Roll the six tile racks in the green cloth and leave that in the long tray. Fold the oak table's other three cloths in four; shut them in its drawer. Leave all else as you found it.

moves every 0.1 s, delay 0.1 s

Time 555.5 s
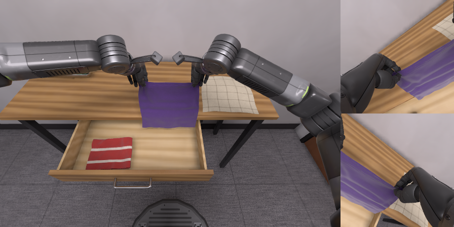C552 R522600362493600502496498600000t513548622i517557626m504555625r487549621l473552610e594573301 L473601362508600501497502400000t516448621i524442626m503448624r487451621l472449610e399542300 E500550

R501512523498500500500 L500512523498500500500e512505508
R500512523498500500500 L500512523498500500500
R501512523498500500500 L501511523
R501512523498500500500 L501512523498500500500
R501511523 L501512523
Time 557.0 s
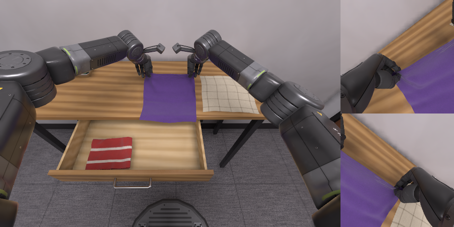C553 R522617396493599492495507600000t513548622i517557626m504555625r487549621l473552610e570571309 L473617396508599492497492400000t516448621i524442626m503448624r487451621l472449610e425554311 E500550

hold
hold
hold
L500499499
hold
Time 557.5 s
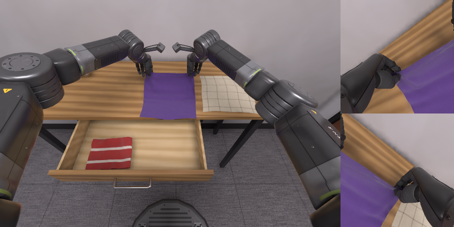C553 R522617398493600493495507600000t513548622i517557626m504555625r487549621l473552610e569571310 L473618397507599493497493400000t516448621i524442626m503448624r487451621l472449610e425554311 E500550

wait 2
R501498498 L500498498
R500495495 L500495495501500500500
R500491492501500500500 L500491492502500501500
R500486487503500500500 L499487487503500501500
R500484482505500500500 L499484483505500500500
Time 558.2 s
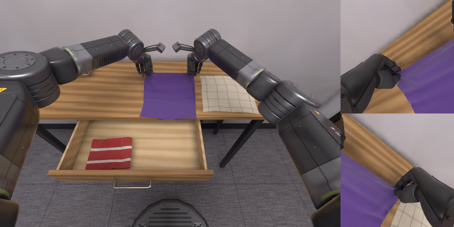C553 R522615395493600495496505600000t513548622i517557626m504555625r487549621l473552610e573571309 L473615395507600495497495400000t516448621i524442626m503448624r487451621l472449610e422552310 E500550

R500485478506501500500 L499486480506500500500
R500488476506501500500 L500488478507500500500
R500491476507500500500 L500492477508500500500e478490491
R500493475509500500500 L500493476509499500500
R500495474510501500500 L499495475510499500500
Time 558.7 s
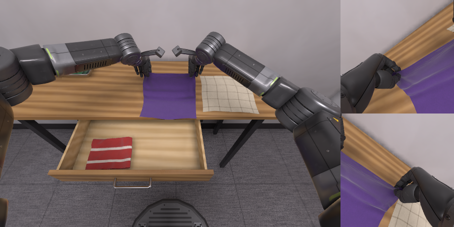C553 R522609386493600507496493600000t513548622i517557626m504555625r487549621l473552610e585574304 L473610386507600507497508400000t516448621i524442626m503448624r487451621l472449610e410547306 E500550

R500496473511501501500 L499497474510499500500
R500498473511500501500e521509486 L499499474511500499500
R500502473512500501500e520510485 L499502474511500499500
R500505473512500500500 L500504473512500499500
R500507473513500500500 L500507474513500500500
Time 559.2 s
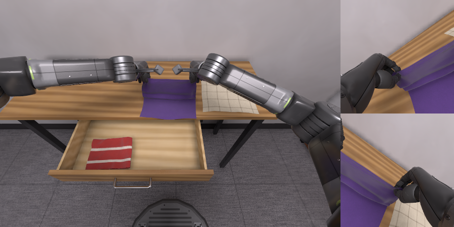C552 R522610374492596526498474596000t513548622i517557626m504555625r487549621l473552610e595580298 L473611375507596526498526403000t516448621i524442626m503448624r487451621l472449610e401550301 E500550

R500508474513500500500 L500507475513500500500
R500509475513500501500 L499508476513500499500e491517493
R500510477512500501500 L500510478513500499500
R500512477512500501500 L500512479513500499500
R500516478512500501500 L500515480512500500500
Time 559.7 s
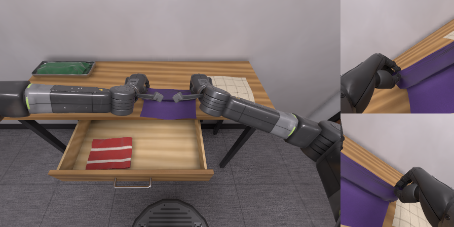C552 R522614364491589546498454589000t513548622i517557626m504554625r487549621l473552610e600589289 L473615365508588546498546411000t516448621i524443626m503448624r487451621l472449610e396559298 E500550

R500518480512500501500 L499517480511500499500
R500519482511500500500e505517483 L499519482511500499500
R500519483510500500500 L499519484510500499500
R500521485509500501500 L500520486509500500500e503521497
R500523487508500501500 L500521487508500500500e505519498
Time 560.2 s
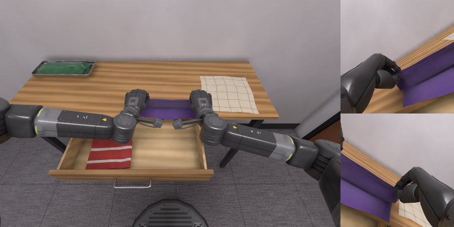C552 R522623356490579560499439579000t513548622i517557626m504554625r487549621l473552610e602598281 L473624357509579560499561420000t516448621i524443626m503448624r487451621l472449610e396571295 E500550

R501523489507500500500 L501522489507500500500
R500520490505500500500 L500520491506500499500
R500518492504500500500 L500517493504500499500
R500514495 L500514495503500500500
R500510497502500500500 L500509497
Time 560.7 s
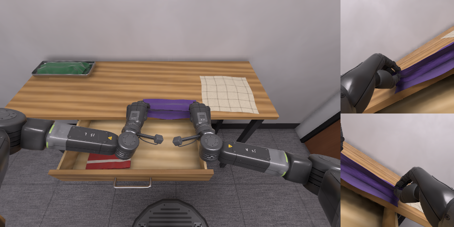C552 R522633352490574567499433574000t513548622i517557626m504554625r487549621l473552610e602603275 L473633354510574567499567426000t516448621i524443626m503448624r487451621l472449610e398579294 E500550

R500506498 L500506498
R500503499 L499502500
hold
hold
L500499499
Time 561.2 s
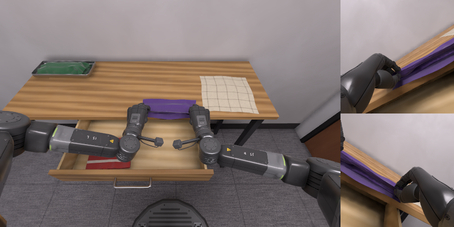C552 R522635352490573567499432573000t514548622i517557626m504554625r487549621l473552610e601604275 L473635354509573567499568426000t516448621i524443626m503448624r487451621l472449610e398580294 E500550

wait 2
R500498500 L500499500
R500495503499500500500 L500495503499500500500
R500490506497500500500 L500490506498500500500
R500484511495500500500e501488513 L500484511495500500500e498483505
R500480515493500500500e500484517 L500480515493500500500e497478506
R500478518492500500500 L500478518492500500500e497475507
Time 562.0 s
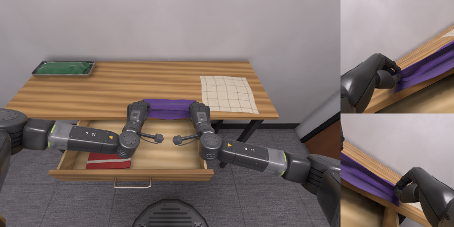C552 R522632354490576565499435576000t514548622i517557626m504554625r487549621l473552610e601602277 L473632356509575565499565424000t516448621i524443626m503448624r487451621l472449610e398577295 E500550

R500479519491500500500 L500479519491500500500
R500480520490499499500 L500480519490501500500
R500480521489499499500 L500481520489501501500
R500479522488500499500 L500481520489500501500
R500479522487500499500 L500480521488500501500
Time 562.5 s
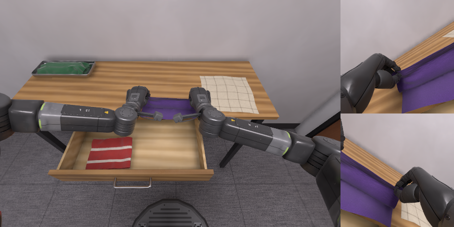C552 R522622364490586551498449586000t514549622i517557626m504554625r487549621l473552610e600592288 L472623366509586551498551414000t516448621i524443626m503448624r487451621l472449610e397564298 E500550

R500480523487500499500e492474522 L500482522486500501500e508471509
R500482524486499499500 L500482523485501501500e511469510
R501485525486500499500 L501486523486500501500e512473509
R500489525486500499500 L501489523487500501500e516479510
R500493527487500500500 L501495525487500500500e518484510
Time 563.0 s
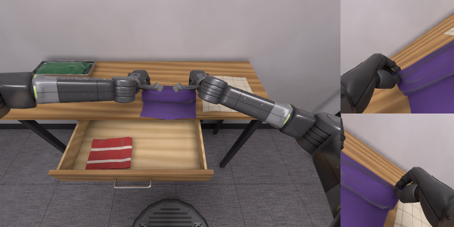C552 R522615374492594532497468595000t514549621i517557626m504554625r487549621l473552610e596583296 L473616375508594532497532405000t516448620i524443626m503448624r487451621l472449610e401553301 E500550

R500499528488500500500 L500499528488500500500
R501503530489500500500 L500504529489499500500
R500505531490501499500 L500505530490499501500
R500505526492501499500 L501506525491499501500
R500503518495500500500 L501503517494500500500
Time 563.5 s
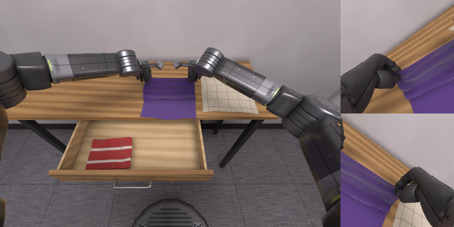C553 R522616389493599511497489599000t514549621i517558626m504554625r487549621l473552610e583575305 L473617389507599511498511401000t516448620i524443626m503448624r487451621l472449610e414549308 E500550

R501499503500500500500 L500498501499500500500
R501493488504500500500 L500493488504500500500e491494496
R500490475508501500500 L499490476509499500500e482492493
R500489469511501500500 L499490470511499500500e477495490
R500496468512501501500 L499496469512499500500e476503489
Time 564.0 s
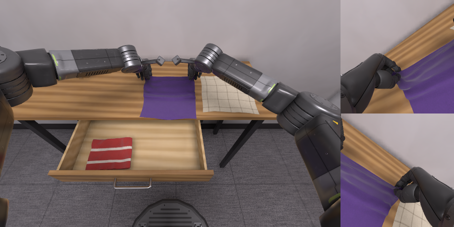C553 R522614387493599514498486599000t514549621i517557626m504554625r487549621l473552610e588577302 L473616387507599515498515401000t516448620i524443626m503448624r487451621l472449610e409548305 E500550

R500501471513501501500 L500502473512500499500e481510491
R500510474513500501500 L500510475513500499500e484517492
R500515475513500500500 L500515476513500499500
R500518475513499500500 L499516476514500500500
R500517475513500501500e511519481 L500516476513500500500
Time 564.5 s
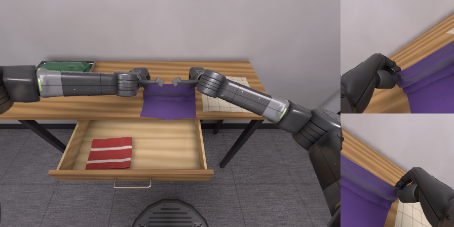C553 R522617375492593535499465593000t514549621i517558626m504554625r487549621l473552610e596586294 L473618375508593535499535406000t516448620i524443626m503448624r487451621l472449610e401555301 E500550

R500517476513499501500 L500516477513501499500
R500517476512499501500 L500517478513501499500
R500518477512500500500 L499517478512500499500
R500517478512500501500 L500516478512500499500e499524494
R500518477512500501500 L500516478512500499500
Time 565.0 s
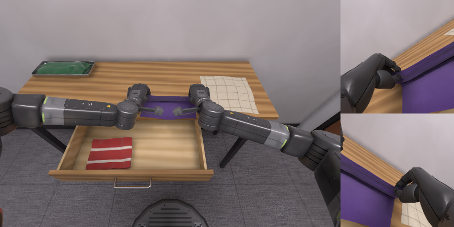C552 R522626364491584554498446584000t514549622i517557626m504554625r487549621l473552610e600596285 L473626366509584554499554416000t516448620i524443626m503448624r487451621l472449610e399568298 E500550

R500517477511500501500 L500516478511500499500
R499516478509501501500 L500515479509499500500
R500512481507501500500e501512488 L500512482507499500500
R500509484505500500500e501507491 L500509485505500500500
R500507487504500500500e501505493 L500507487504500499500
